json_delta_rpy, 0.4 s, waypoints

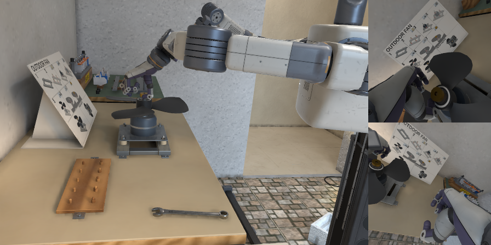R 544 -314 256, 0 0 -100, 100 6 0, 24, tips 17 20 106, 16 73 108, 6 44 74, -10 40 66, -22 39 60. L 653 -45 156, 5 1 -100, -100 0 -5, 22, tips 14 -21 106, 17 -72 108, 6 -44 74, -10 -40 66, -21 -39 59. Base. Camera 358 953 414, 12 -94 -31, -99 -15 6

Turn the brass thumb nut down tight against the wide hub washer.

{"right": {"position": {"x": 0.5, "y": -0.9, "z": -0.9}, "thumb": {"thumb_x": -0.1, "thumb_y": 0.1, "thumb_z": -0.1}, "index": {"index_x": -0.1, "index_y": 0.4, "index_z": 0.0}, "middle": {"middle_x": 0.0, "middle_y": -0.2, "middle_z": -0.4}, "ring": {"ring_x": -0.2, "ring_y": 0.2, "ring_z": -0.6}, "little": {"little_x": 0.3, "little_y": 0.0, "little_z": 0.1}}, "left": {"position": {"x": -42.7, "y": -2.8, "z": -0.4}, "rotation": {"roll": 0.0, "pitch": 0.2, "yaw": 0.0}, "grip": 0.22, "thumb": {"thumb_x": 1.9, "thumb_y": -1.2, "thumb_z": -0.5}, "index": {"index_x": 0.0, "index_y": 0.4, "index_z": 0.3}, "middle": {"middle_x": 0.0, "middle_y": 0.2, "middle_z": -0.7}, "ring": {"ring_x": 0.0, "ring_y": -0.2, "ring_z": 0.0}, "little": {"little_x": -0.4, "little_y": -0.4, "little_z": -0.8}}, "base": {"forward": 0.0, "left": -0.1, "turn_left": 0.0}}
